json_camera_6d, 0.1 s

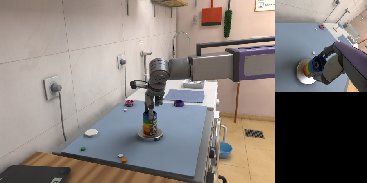R 50 91 902, -1 96 28, -5 -28 96, 48, tips 16 15 122, 25 78 123, 6 78 123, -8 29 64, -17 31 56. Base. Camera 1307, -4 -96 -28
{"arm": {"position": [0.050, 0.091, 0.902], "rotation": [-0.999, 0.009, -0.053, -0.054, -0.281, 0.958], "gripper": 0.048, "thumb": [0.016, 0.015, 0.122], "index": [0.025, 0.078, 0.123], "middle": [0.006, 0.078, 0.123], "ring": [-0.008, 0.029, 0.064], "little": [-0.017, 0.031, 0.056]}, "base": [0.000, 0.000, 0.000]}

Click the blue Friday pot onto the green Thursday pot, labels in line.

{"arm": {"position": [0.050, 0.105, 0.906], "rotation": [-0.999, 0.014, -0.049, -0.051, -0.282, 0.958], "gripper": 0.033, "thumb": [0.019, 0.059, 0.104], "index": [0.021, 0.053, 0.118], "middle": [0.006, 0.054, 0.116], "ring": [-0.008, 0.029, 0.063], "little": [-0.017, 0.031, 0.057]}, "base": [0.000, 0.000, 0.000]}
